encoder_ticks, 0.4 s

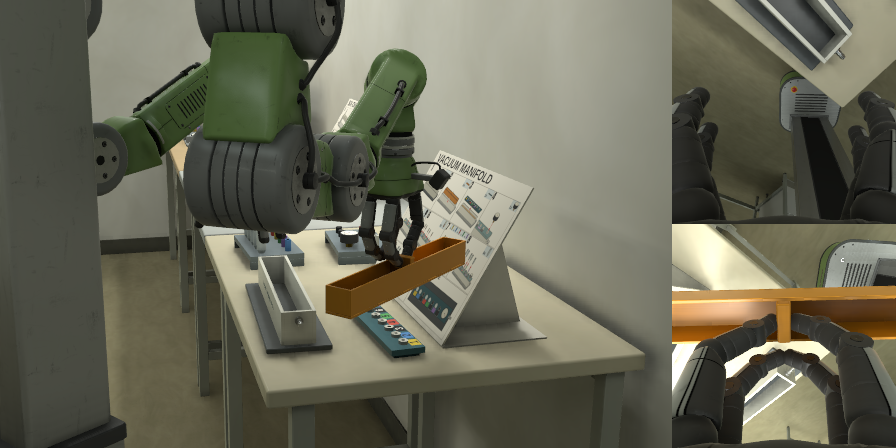R joints -20 -16 84 45 119 148 -45, 475 -56 1043, 0 0 -100, -100 -8 0, 6, tips 18 -10 146, 18 11 146, -18 5 143, -18 -5 143. L joints 1 -43 95 64 110 159 -161, 411 202 1059, 0 0 -100, 0 -100 0, 126, tips 18 74 147, 18 -74 147, -18 -74 147, -18 74 147. Torso joints 816. Base. Camera -513 -779 1384, 74 63 -23, 64 -76 0
1819,1870,3001,2555,3407,3735,1539,6,18,-10,146,18,11,146,-18,5,143,-18,-5,143,2061,1561,3133,2777,3305,3856,220,126,18,74,147,18,-74,147,-18,-74,147,-18,74,147,816,0,0,2048

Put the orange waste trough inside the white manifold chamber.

1816,1872,3001,2553,3405,3736,1540,0,18,10,135,18,-19,129,-18,-18,130,-18,18,130,2063,1562,3132,2776,3306,3855,218,126,18,74,147,18,-74,147,-18,-74,147,-18,74,147,816,5,36,2018
